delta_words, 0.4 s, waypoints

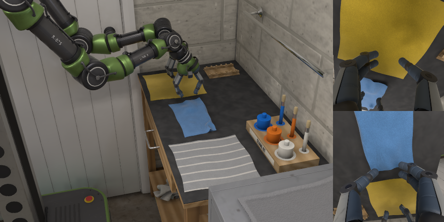R 53 784 1406, -1 100 0, -99 -1 -16, 44, tips 0 -31 145, 12 30 147, -12 30 146. L 21 784 1570, -1 100 -1, 88 1 47, 44, tips 0 31 145, 12 -30 147, -12 -30 147. Base. Camera 1649, -2 53 85, 100 5 0

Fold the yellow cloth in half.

R left 47 down 14 away 92 ccw 4 open 1t500500500i500500500m500500500 L left 45 down 16 away 92 ccw 4 tipleft 1 open 1t500500500i500500500m500500500 B500500500
